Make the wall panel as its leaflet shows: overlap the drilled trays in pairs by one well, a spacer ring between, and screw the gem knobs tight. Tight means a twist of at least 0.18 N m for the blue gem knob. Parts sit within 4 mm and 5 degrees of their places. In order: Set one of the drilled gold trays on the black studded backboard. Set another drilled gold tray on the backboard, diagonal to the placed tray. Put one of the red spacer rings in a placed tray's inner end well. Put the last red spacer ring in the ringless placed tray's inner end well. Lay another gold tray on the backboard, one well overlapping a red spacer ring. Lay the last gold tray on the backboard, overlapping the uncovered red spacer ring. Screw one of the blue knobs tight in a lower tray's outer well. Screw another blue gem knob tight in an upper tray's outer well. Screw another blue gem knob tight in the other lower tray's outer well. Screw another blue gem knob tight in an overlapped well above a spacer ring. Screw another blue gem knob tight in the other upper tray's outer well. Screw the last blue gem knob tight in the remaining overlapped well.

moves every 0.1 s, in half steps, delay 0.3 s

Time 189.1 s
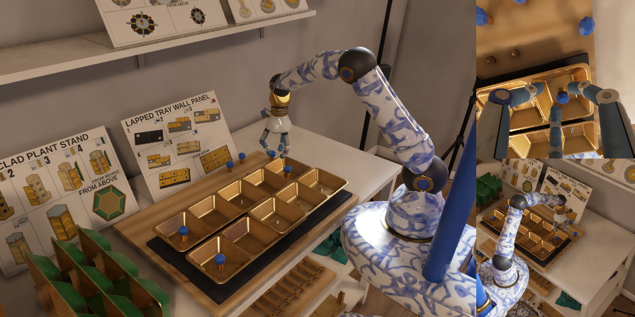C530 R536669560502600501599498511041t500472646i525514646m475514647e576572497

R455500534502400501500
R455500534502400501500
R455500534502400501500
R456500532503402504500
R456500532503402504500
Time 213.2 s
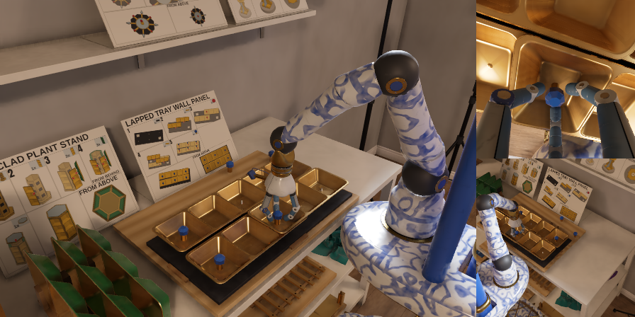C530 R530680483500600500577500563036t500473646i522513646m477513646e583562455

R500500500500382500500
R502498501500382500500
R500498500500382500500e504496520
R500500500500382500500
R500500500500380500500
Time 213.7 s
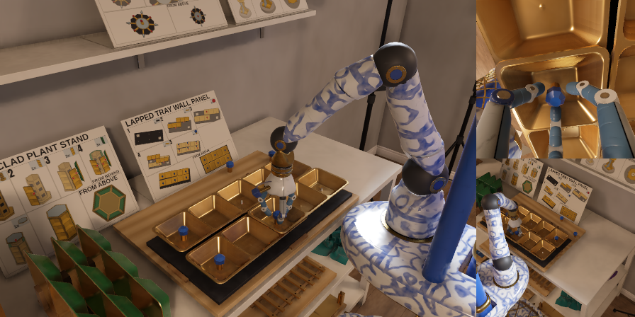C530 R530680483500600501478499598038t500473646i523513647m476514647e585560463

R502500501500382500500
R500500500500380500500
R500500500500382500500
R500498500500382500500
R500498500500380500500
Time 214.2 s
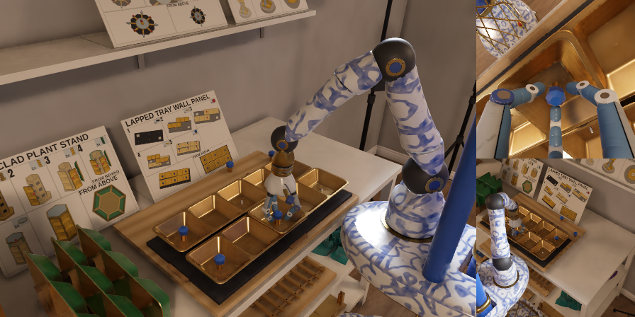C530 R530680484499600500403499524038t500473646i523513647m476514647e586560469

R500500500501382498500
R500500500500382500500e500502513
R500500500500380500500
R500500500502382501500
R500500500502380501500
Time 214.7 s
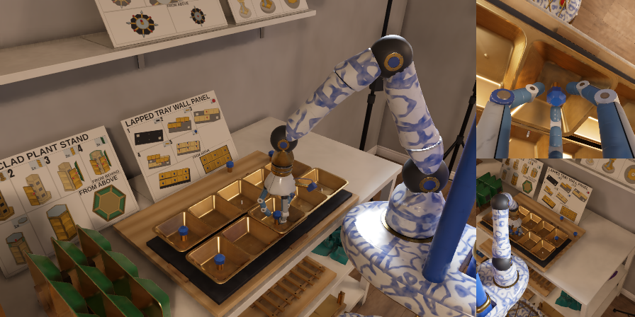C530 R530680483500600500434500425038t500473646i523513647m476514647e587560475

R500498500500380500500
R500498500500382500500
R500500500500382500500
R502500501500380500500
R502500501500380500500
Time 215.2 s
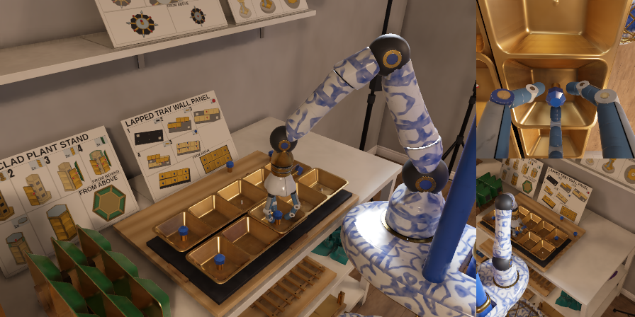C530 R530680483500600500538500408038t500473646i523513647m476514647e588560480

R502500501500386500500e505508540
R503502499498400499500e508520581
R500500500497424501500e510536611
R497498501499458502500e511528580
hold
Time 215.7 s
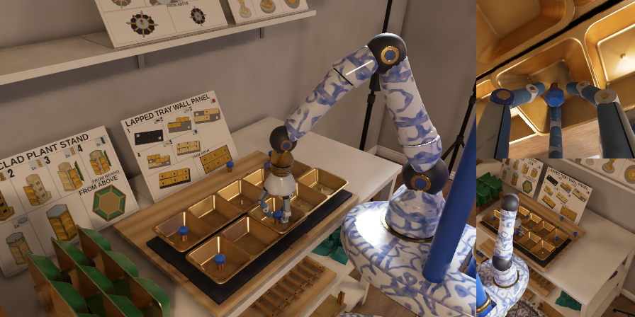C530 R531680483501600501600499492038t500473646i523513647m476514647e588561488

hold
R500500500
hold
hold
hold
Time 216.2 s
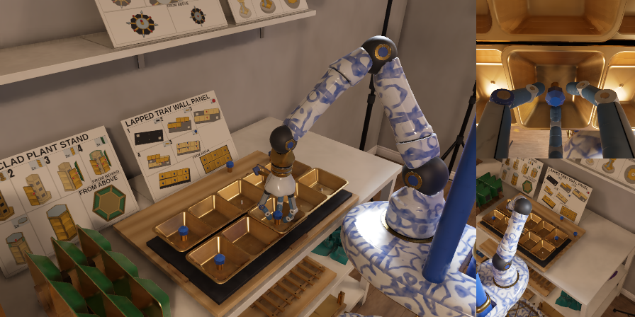C530 R531680483501600501596499528038t500473646i523513647m476514647e590566503

R498500499
hold
hold
hold
R503500499499502502500t500505500i496498500m505497500e502502505
R503500499499504502500e502504510
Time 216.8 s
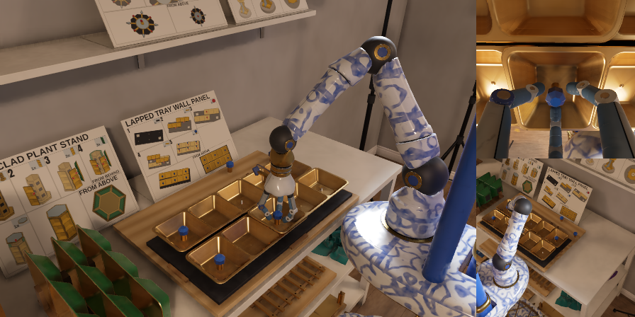C530 R530680483501600500596499527038t500473646i523513647m476514647e590566503

R500500500500506500500t500505500i495498500m505497500
R500500500500506500500t500505500i495498500m505497500
R501500498500506500500t500499500i495497500m505497500
R503498499500510500500t500501499i498499499m502499499
R500500500500532500500t500508497i491495495m508495495
R500500500500558500500t500515494i483492491m515491491
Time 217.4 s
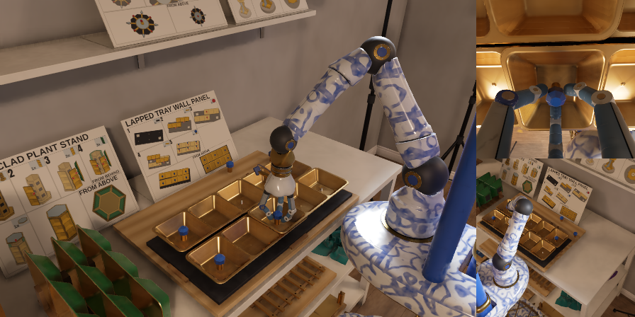C530 R530681483500600500597500524028t500478647i519511647m482511647e590567504

R500500500500584500500t500518492i479489488m520488488
R502498501498604499500
R502498501498614499500m519488489
R502498501501616498500
R503498499501616498500
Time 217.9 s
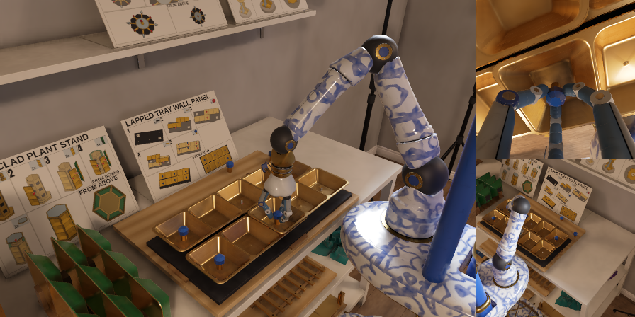C530 R530681483500600500599500484024t500480646i518510646m483510646e590565500

R503498499499616497500
R502498501498616499500
R502498501500616500500
R503498499501614498500
R503498499499614497500
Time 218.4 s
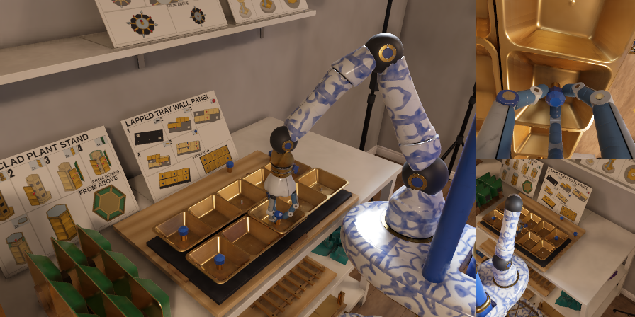C530 R530681483500600500534500406024t500479646i517510646m483509646e589562491

R503498499498614499500
R503498499500616500500
R503498499500616500500
R503498499500616500500
R501500498498616499500
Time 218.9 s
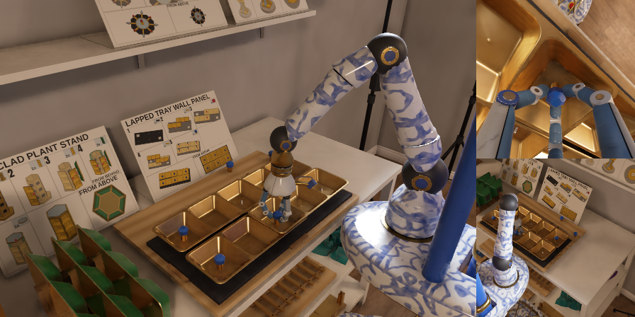C530 R530681483500600499434499425024t500480646i517510646m483510646e588560484

R501500498498614499500
R501498498500614500500
R501498498500614500500
R501500498500614500500
R501498498500616500500
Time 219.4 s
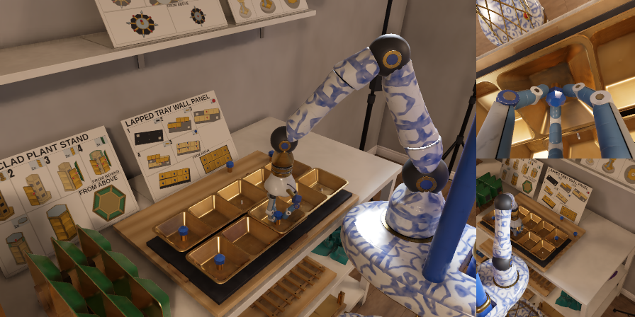C530 R530681483500600500403500522024t500480646i517510646m483510646e587560478

R501498498500616500500
R501500498500616500500
R501500498499614502500
R500498500499612502500
R500498500500596500500
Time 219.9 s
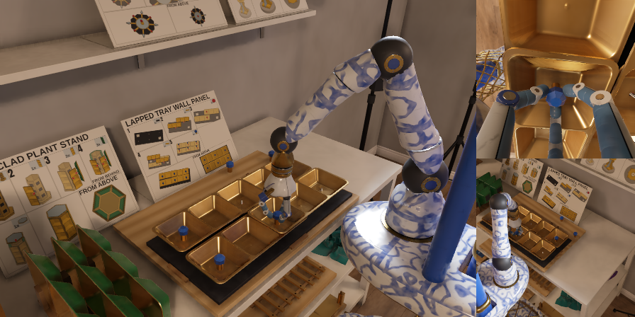C530 R531681483500600501472500596024t500480646i518510646m483510646e586560472

R500500500500578500500
R500498500500568500500
R500498500500564500500
R500500500500564500500
R500500500500564500500
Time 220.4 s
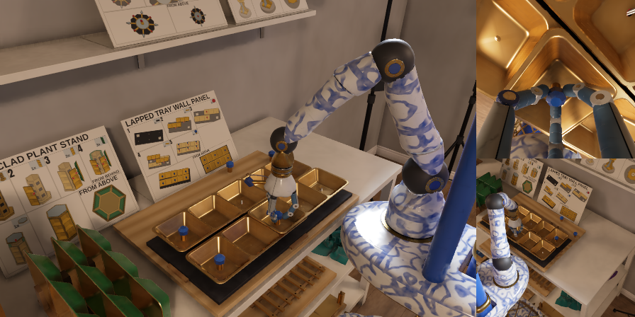C530 R530681483500600500555500584024t500480646i518510646m483510646e585560467

R500498500500562500500
R500498500500562500500
R502500501500564500500
R502500501500564500500
R502500501500562500500
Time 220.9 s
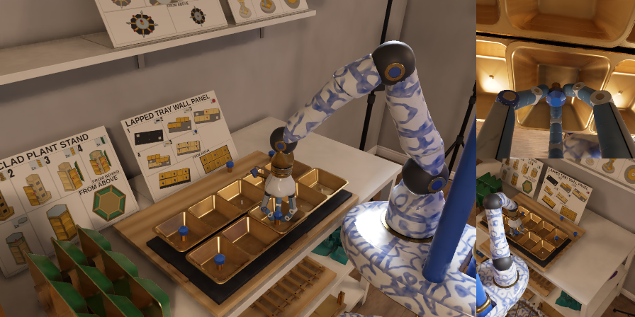C530 R530681483500600500595500533024t500480646i518510646m484510646e585560464

R502500501501562498500t500515493i478491489m517486489e493508463
R502500501501562498500e489514444
R504500502501564498500e483526419
R504502502501564498500i477493488m516485489e474546391
R503502504500560500500e467566374
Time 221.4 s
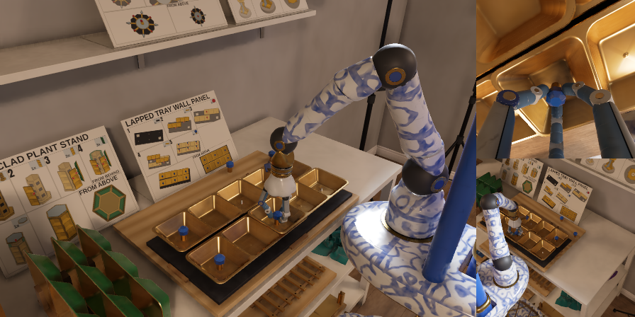C530 R530681483500600500597500475024t500480646i519508646m485511646e584561459

R503500504502544501500e472564396
R501500503502528501500i477495489m515484489e480552431
R502500501500498500500e502496505
Re507478528
Rm514482489
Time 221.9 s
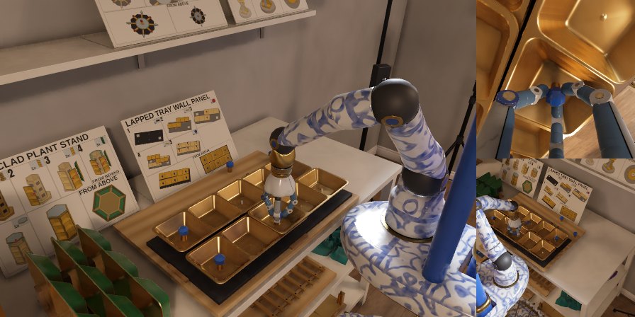C530 R530681483500600500572500430024t500479646i519507646m485511646e577573434

hold
hold
Rt500514494i480495491m513485491
Rt500506498i491498497m505493497
Rt500499500i501500500m499500500
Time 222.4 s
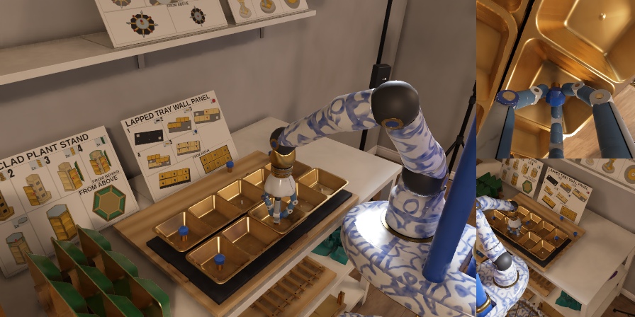C530 R530681483500600500572500431024t500479646i519508646m484511646e578573434

Rt500499500i501501500m499500500
Rt500498500i501501500m499501500
Ri501502500m498501500
Rt500496500i504503500m496502500
Rt500494500i504504500m493502500
Rt500496500i503504500
hold
R500498500
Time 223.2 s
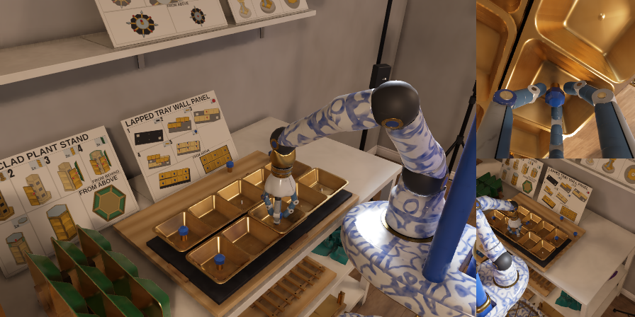C530 R530681483500600500572500431033t500475647i522510647m480513647e577573434

R500482500e509498495
R499462502e515498487
R501450516500492500500i500501500e511500485
R502448534500478500500e498506490
R502460565498450499500e482502520
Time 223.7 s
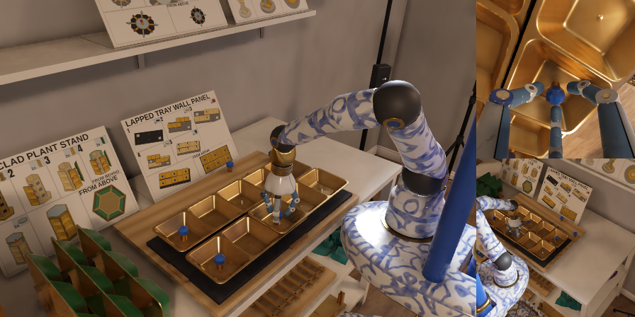C530 R530678483500600500572500431041t500472647i524514647m475515647e578572434

R505480597501418498500
R505494620501400498500
R506498627500396500500
R506498627500396500500
R506498629502396501500
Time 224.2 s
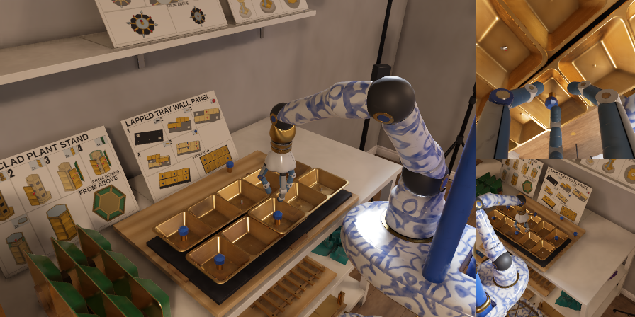C530 R531669499501600500595499469041t500472647i524514647m475515647e577572438

R506498629501396503500
R507500630501396503500
R507500630502396501500
R508500628502396501500
R508500628501396503500
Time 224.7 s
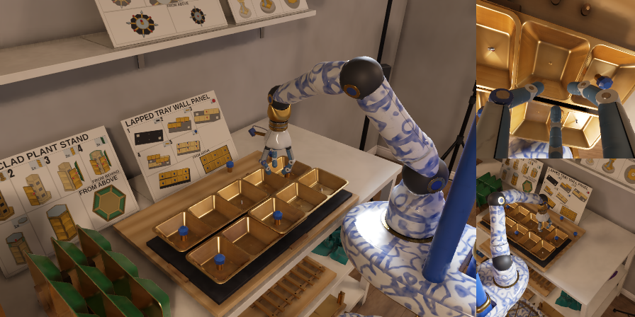C530 R533669533501600499579500561041t500472647i524514647m475515647e570570468

R506500627501396503500
R506500627501396503500e503548601
R506502624502396501500
R504514604502414501500
R504526577501440503500
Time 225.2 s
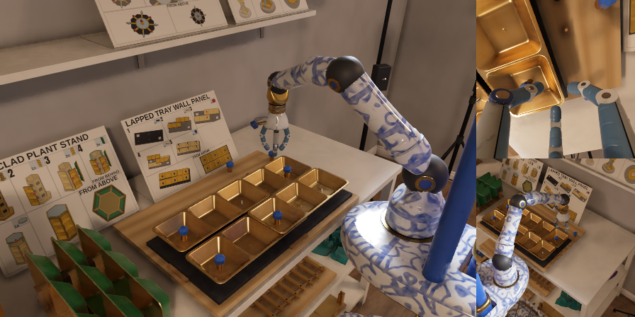C530 R535669568501600500496500600041t500472647i524514647m475515647e569577496

R501534540501468503500
R500538513502488501500
R497526501
R498510499
hold
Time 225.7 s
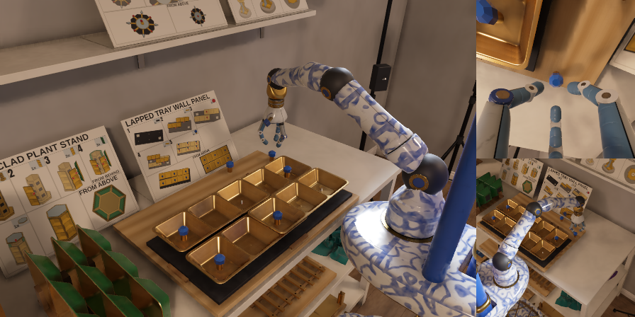C530 R537674588500600500442500582041t500472647i524514647m475515647e571591517

hold
hold
R499510497
R497522496
R497532496
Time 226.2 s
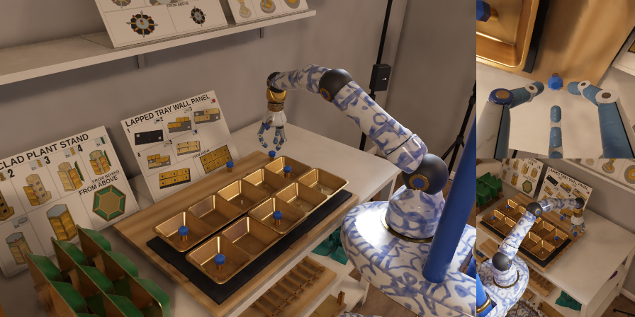C530 R537677588500600500442500581041t500472647i524514647m475515647e570592517

R498536499499500502500
R501532498
R500522500
R500510500
hold
